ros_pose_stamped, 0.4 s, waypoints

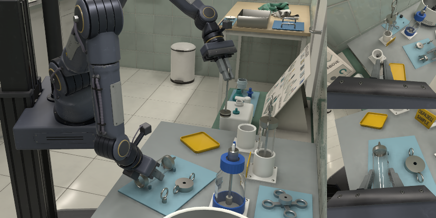R 293 -349 825, 46 52 -72, 75 -66 0, 43. L 549 -79 1023, 29 -63 -73, -91 -42 0, 8. Base. Camera 275 -1352 1486, 4 91 -41, 100 -4 1
right_pose: {position: {x: 0.2935, y: -0.3487, z: 0.8252}, orientation: {x: -0.845, y: -0.380, z: -0.343, w: 0.153}}
right_gripper: {position: 0.0430}
left_pose: {position: {x: 0.5487, y: -0.0788, z: 1.0228}, orientation: {x: 0.782, y: -0.502, z: 0.311, w: 0.200}}
left_gripper: {position: 0.0076}
base: {forward: 0.0000, left: 0.0000, turn_left: 0.000}

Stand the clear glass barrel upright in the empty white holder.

right_pose: {position: {x: 0.2961, y: -0.3468, z: 0.8874}, orientation: {x: -0.840, y: -0.391, z: -0.345, w: 0.148}}
right_gripper: {position: 0.0311}
left_pose: {position: {x: 0.5485, y: -0.0786, z: 1.0233}, orientation: {x: 0.782, y: -0.502, z: 0.311, w: 0.200}}
left_gripper: {position: 0.0000}
base: {forward: -0.0001, left: 0.0000, turn_left: 0.000}
